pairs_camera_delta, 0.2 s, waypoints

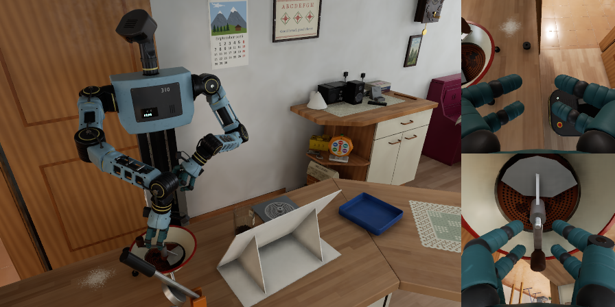R -242 285 1016, -21 87 46, -7 45 -89, 34, tips 19 -25 131, 19 25 131, -19 25 131, -19 -25 131. L -219 131 1206, -66 75 5, -39 -40 83, 32, tips 19 24 109, 19 -24 109, -19 -24 109, -19 24 109. Base. Camera 1765, -4 -89 -45

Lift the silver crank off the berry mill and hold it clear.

R: position x=+1 y=+26 z=+13 rotation rx=-0.3 ry=-0.3 rz=-0.3 grip=-29 thumb thumb_x=+0 thumb_y=+9 thumb_z=+0 index index_x=+0 index_y=-11 index_z=-2 middle middle_x=+0 middle_y=-11 middle_z=-2 ring ring_x=+0 ring_y=+12 ring_z=-2 | L: position x=+0 y=+0 z=+0 rotation rx=-0.3 ry=-0.2 rz=+0.5 grip=+1 thumb thumb_x=+0 thumb_y=+0 thumb_z=+0 index index_x=+0 index_y=+0 index_z=+0 middle middle_x=+0 middle_y=+0 middle_z=+0 ring ring_x=+0 ring_y=+0 ring_z=+0 | base forward=+0 left=+0 turn_left=+0.0
